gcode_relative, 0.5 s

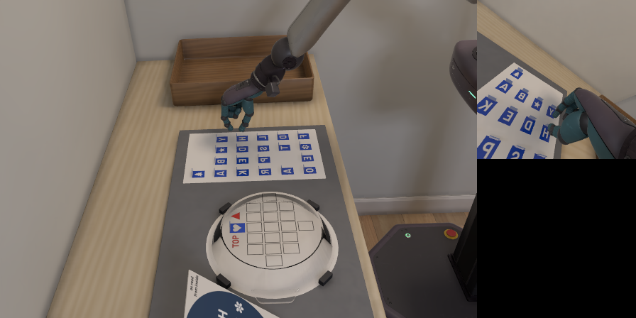R 675 -32 58, 7 -1 -100, 99 -10 7, 4, tips 15 33 124, 16 61 125, 7 43 74, -10 40 66, -21 39 60. Base. Camera 636 947 750, 3 -77 -63, -100 0 -4

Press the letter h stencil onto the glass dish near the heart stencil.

G91 G1 X-0.1 Y-2.2 Z-20.5
